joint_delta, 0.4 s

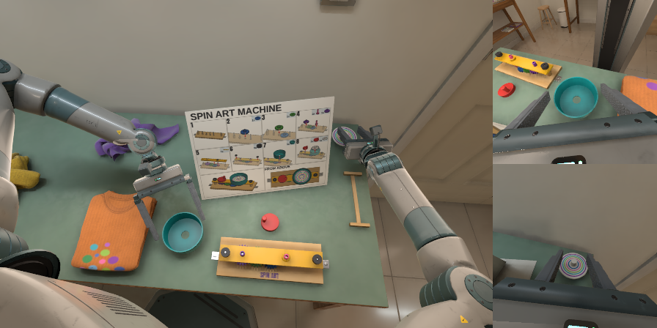R joints 69 32 -89 69 -120 15 19, 890 -142 73, 72 47 -50, 55 -84 0, 59. L joints 87 59 -124 125 -54 43 -91, 321 161 68, -43 -63 -65, -83 56 0, 128. Torso joints 631. Base. Camera 217 -143 832, 43 27 -86, 52 -86 -2

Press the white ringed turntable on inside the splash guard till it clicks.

L465480495490479465502500 B500500500
